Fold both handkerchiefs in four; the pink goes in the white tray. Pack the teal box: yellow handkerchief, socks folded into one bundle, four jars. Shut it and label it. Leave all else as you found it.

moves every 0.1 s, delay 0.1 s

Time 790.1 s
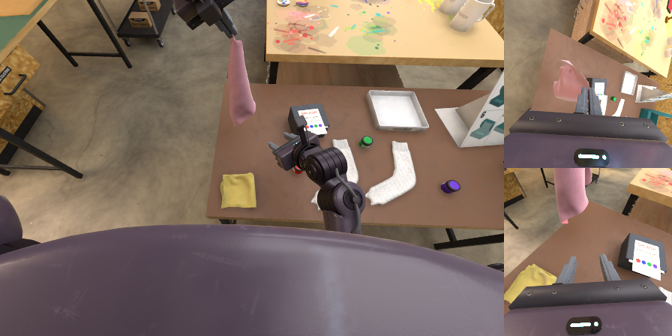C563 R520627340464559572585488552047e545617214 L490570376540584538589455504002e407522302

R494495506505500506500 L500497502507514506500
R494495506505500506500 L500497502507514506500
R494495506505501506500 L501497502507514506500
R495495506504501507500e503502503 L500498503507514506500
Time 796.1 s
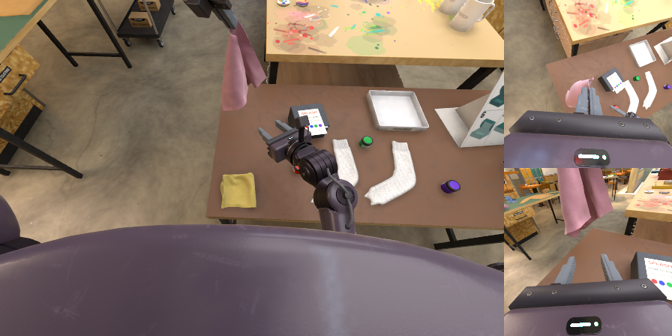C563 R513622348455537581588499548048e546618216 L490569380541583539585482450002e409518301

L500499500502506501500
L499499501504511502500
L498499501505512502500
L499499501505512502500
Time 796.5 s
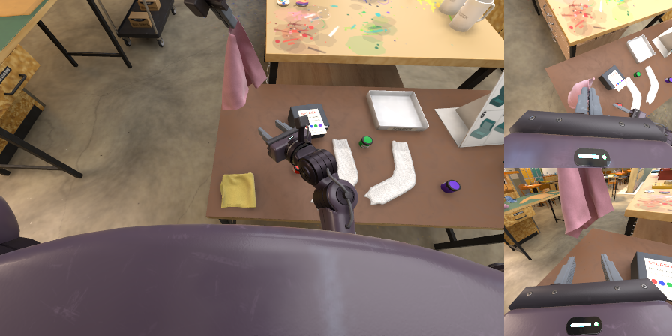C563 R513622348455537581588499548048e546618216 L490569381544582537578486439002e408518301

L499499501505512502500
L499499501505512502500
L499499501506512502500
L499499501506512502500
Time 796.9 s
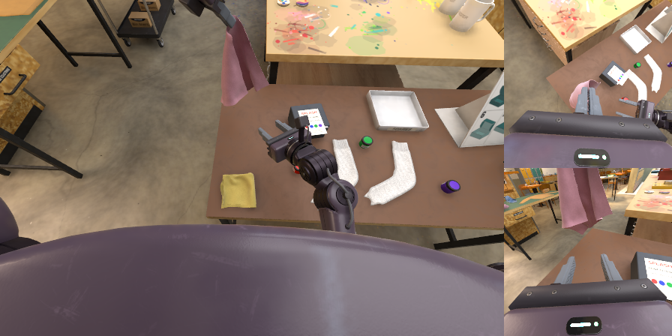C563 R513622348455537581588499548048e546618216 L489568382548580535565494425002e407519300

L499499501505512502500
L499499501505512502500
L499499501505512503500
L498499501505512503500
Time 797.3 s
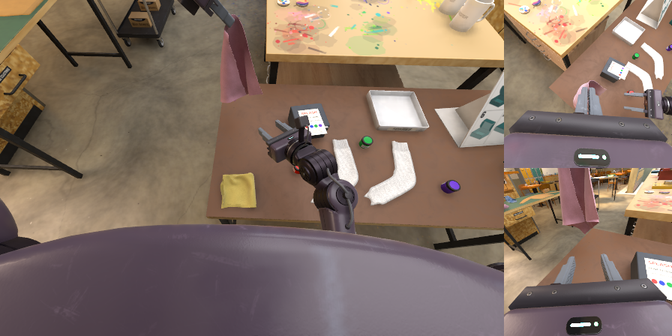C563 R513622348455537581588499548048e546618216 L488568383551580532551502414002e407518300

L499499501505512502500
L499499501505512502500
L499499501505512502500
L499499501505512502500
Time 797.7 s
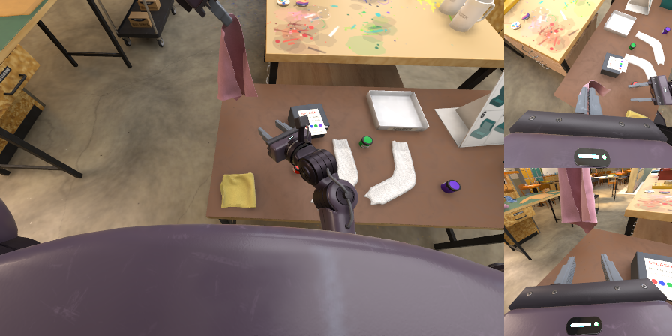C563 R513622348455537581588499548048e546618216 L487568384554579528534511406002e407518300

L499499501505512502500
L500499501505513502500
L499499501505512502500
L499499501505512502500
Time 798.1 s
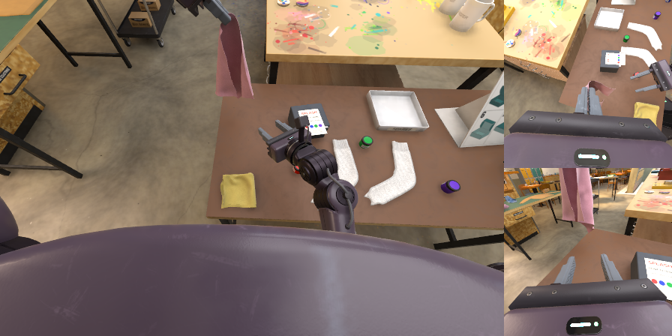C563 R513622348455537581588499548048e546618216 L487568385557579524515518403002e409517301

L499499501506512502500
L499500501505512503500
L499499501505512503500
L499499501505511502500
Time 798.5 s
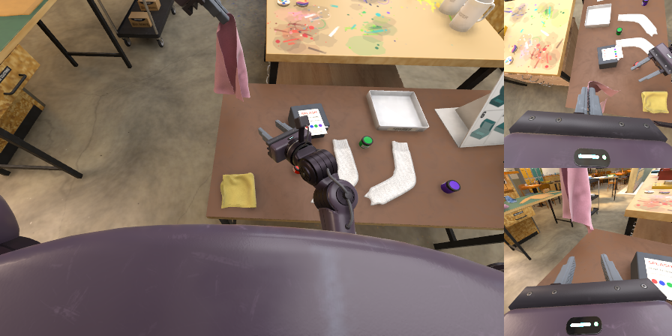C563 R513622348455537581588499548048e546618216 L486568387558579519496526404002e412515302

L500499500503507501500
hold
L501499498
hold
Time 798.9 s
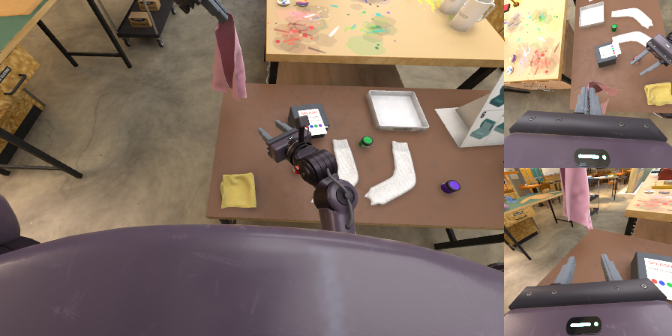C563 R513622348455537581588499548048e546618216 L486568387559579518490529405002e413515302

hold
hold
hold
hold
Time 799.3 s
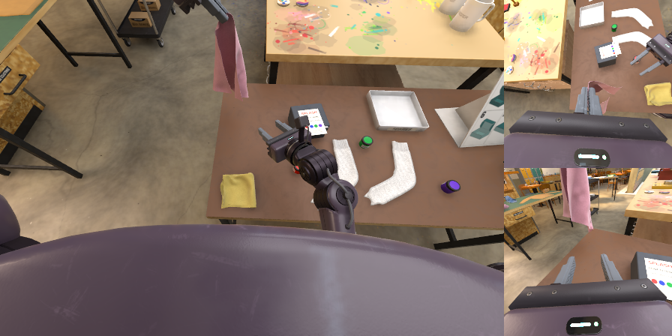C563 R513622348455537581588499548048e546618216 L486568387559579518490529405002e412515302

hold
hold
hold
hold
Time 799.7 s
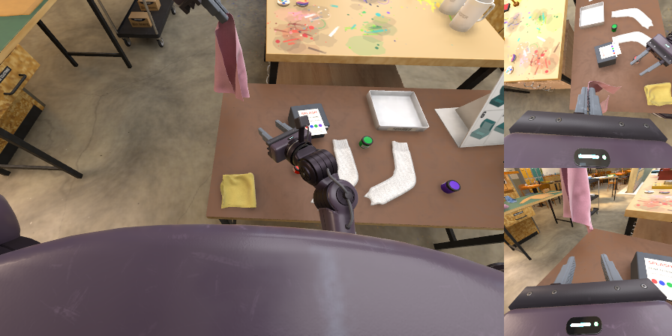C563 R513622348455537581588499548048e546618216 L486568387559579518490529405002e412515302

hold
hold
hold
hold
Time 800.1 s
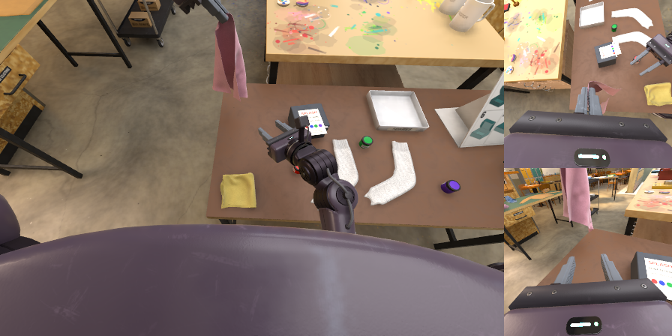C563 R513622348455537581588499548048e546618216 L486568387559579518490529405002e412515302

hold
hold
hold
hold
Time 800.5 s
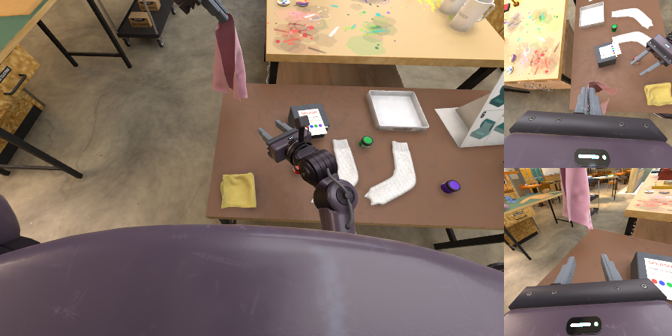C563 R513622348455537581588499548048e546618216 L486568387559579518490529405002e412515302

hold
hold
hold
hold
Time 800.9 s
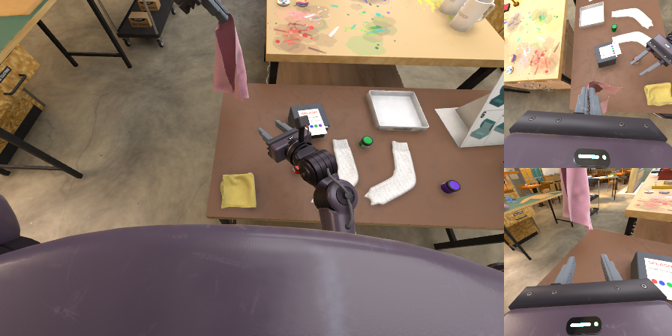C563 R513622348455537581588499548048e546618216 L486568387559579518490529405002e412515302

hold
R493492506499500502495
R485485512497499503489e499505524
R481483515497498503500e499506530
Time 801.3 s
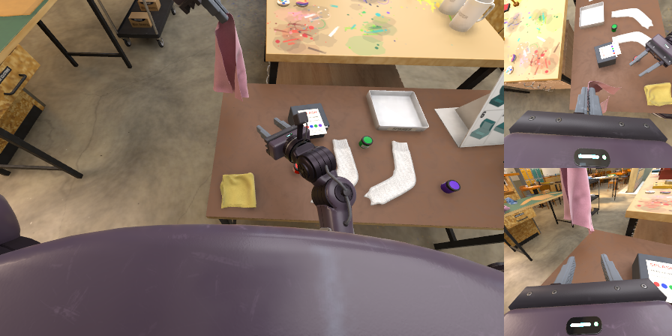C563 R510619351454538580587502549048e545619220 L486568387559579518490529405002e412515302

R482484515497498503482e501505531
R481482515497499504500e503505532
R482482515497499504485e507504533
R482483514497499503500e501501533
